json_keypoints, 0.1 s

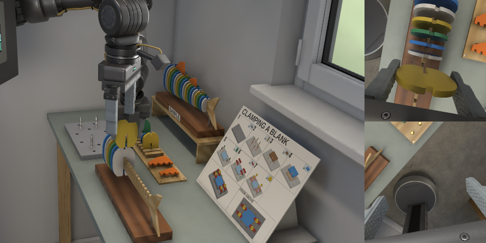R 581 -252 442, 0 0 -100, 0 -100 0, 110. L 465 192 210, -15 23 -96, 84 55 0, 69. Base. Camera 870 -1209 835, -16 92 -37, 98 19 7
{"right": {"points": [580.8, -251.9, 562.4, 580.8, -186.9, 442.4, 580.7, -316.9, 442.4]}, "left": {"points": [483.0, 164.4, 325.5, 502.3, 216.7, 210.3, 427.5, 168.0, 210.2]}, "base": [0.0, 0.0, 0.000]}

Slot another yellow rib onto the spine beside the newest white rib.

{"right": {"points": [580.9, -251.9, 562.3, 580.9, -186.9, 442.3, 580.9, -316.9, 442.3]}, "left": {"points": [483.8, 165.3, 314.3, 500.4, 215.9, 199.1, 430.9, 170.7, 199.0]}, "base": [-0.2, 0.0, 0.000]}
